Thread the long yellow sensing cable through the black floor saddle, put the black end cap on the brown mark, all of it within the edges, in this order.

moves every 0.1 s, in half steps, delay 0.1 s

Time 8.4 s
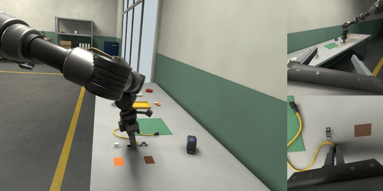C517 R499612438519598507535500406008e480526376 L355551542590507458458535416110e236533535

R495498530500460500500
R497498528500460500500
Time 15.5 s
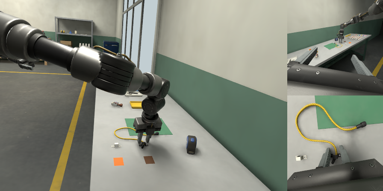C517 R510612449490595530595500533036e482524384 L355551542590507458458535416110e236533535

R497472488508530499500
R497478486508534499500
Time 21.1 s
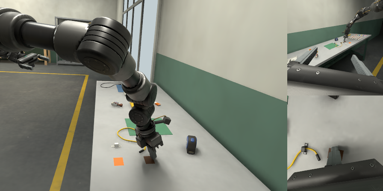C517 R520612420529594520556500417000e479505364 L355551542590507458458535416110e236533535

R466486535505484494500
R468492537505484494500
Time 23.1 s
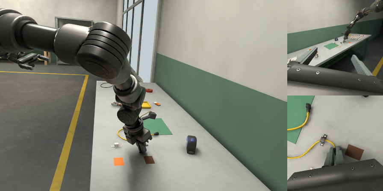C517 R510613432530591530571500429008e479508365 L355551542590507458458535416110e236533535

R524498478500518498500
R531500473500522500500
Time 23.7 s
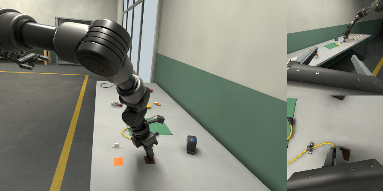C517 R519613424536591522552500415008e479507364 L355551542590507458458535416110e236533535

R528500461500536500500
R517500468500538500500
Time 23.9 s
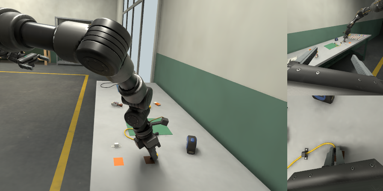C517 R522613420538591518542501409008e479506364 L355551542590507458458535416110e236533535

R502500478500540500500
R489500491498536500500
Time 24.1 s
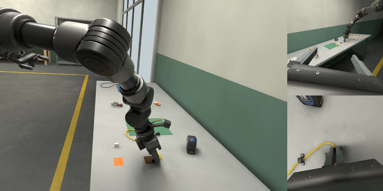C517 R523613416540591513529501404008e479507364 L355551542590507458458535416110e236533535

R478500502498530500500
R477500508500522500500
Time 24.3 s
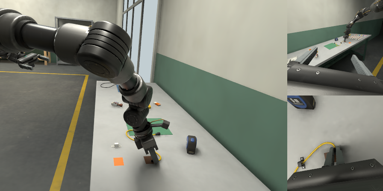C517 R522613416541591508517500401008e479508365 L355551542590507458458535416110e236533535

R481502508500514500500
R487502507500508500500
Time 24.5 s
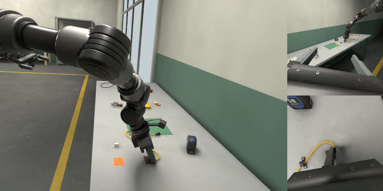C517 R520613417542591505510500401008e479510366 L355551542590507458458535416110e236533535

R491500505
R494500501500502500500
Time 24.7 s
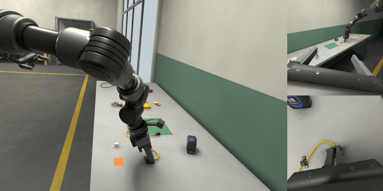C517 R518613417542591504508500400008e479511366 L355551542590507458458535416110e236533535

hold
R498500500500500500539
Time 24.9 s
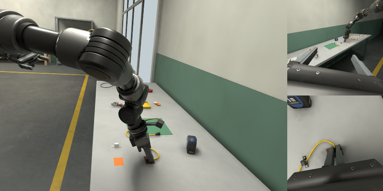C517 R518613417542591503507500400008e479511366 L355551542590507458458535416110e236533535

R500500500
hold
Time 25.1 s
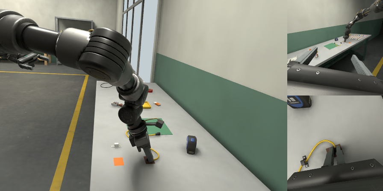C517 R518613417542591503507500400017e479511366 L355551542590507458458535416110e236533535

hold
hold
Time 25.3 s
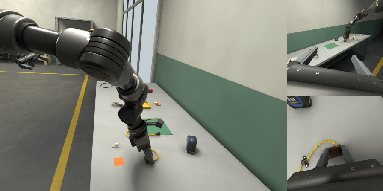C517 R518613418542591504507500400046e479511366 L355551542590507458458535416110e236533535

hold
hold
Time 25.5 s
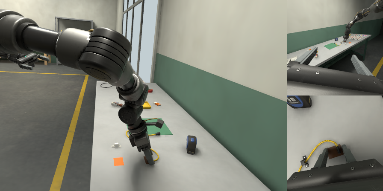C517 R518613417542591504507500400047e479511366 L355551542590507458458535416110e236533535

hold
hold
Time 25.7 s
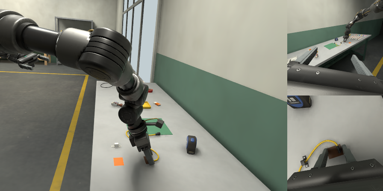C517 R518613417542591503507500400047e479511366 L355551542590507458458535416110e236533535

R498486500500500500511
R496468500500500498533
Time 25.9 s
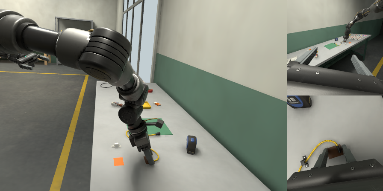C517 R518613417542591503507500400047e479511366 L355551542590507458458535416110e236533535

R492446499501498494500
R484432498501496490535
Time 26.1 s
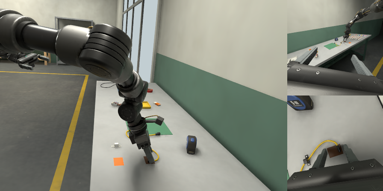C517 R517609417543590504507500400061e479509366 L355551542590507458458535416110e236533535

R476426498501494486500
R470430497502492482500
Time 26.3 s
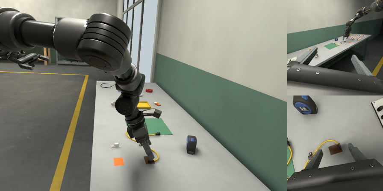C517 R516602417547588505509501400088e479504364 L355551542590507458458535416110e236533535

R472444499502492484500
R478462498501494486500
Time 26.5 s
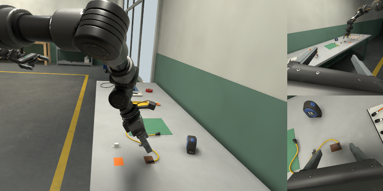C517 R512595417552585507512501401089e478498362 L355551542590507458458535416110e236533535

R486478499499496490500
R492490499
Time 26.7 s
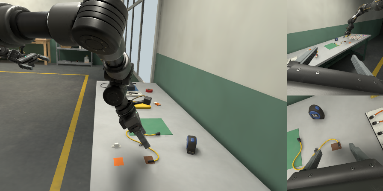C517 R510591417556583508514500401089e477494361 L355551542590507458458535416110e236533535

R498496500500500498500
hold
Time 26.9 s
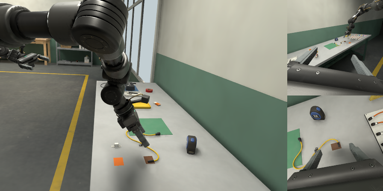C517 R510591417557582508514500401089e477494361 L355551542590507458458535416110e236533535

hold
hold
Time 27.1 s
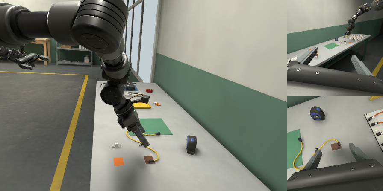C517 R510591417557582508514500401089e477494361 L355551542590507458458535416110e236533535

hold
hold
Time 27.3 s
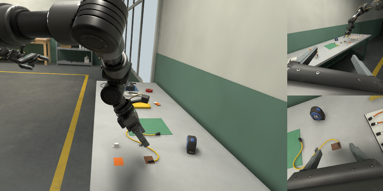C517 R510591417557582508514500401089e477494361 L355551542590507458458535416110e236533535

hold
hold
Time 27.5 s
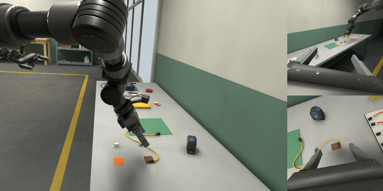C517 R510591417557582508514500401089e477494361 L355551542590507458458535416110e236533535

hold
hold
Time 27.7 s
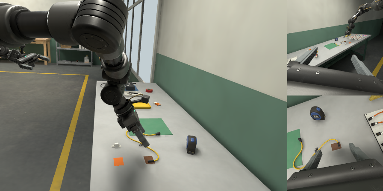C517 R510591417557582508514500401089e477494361 L355551542590507458458535416110e236533535

done
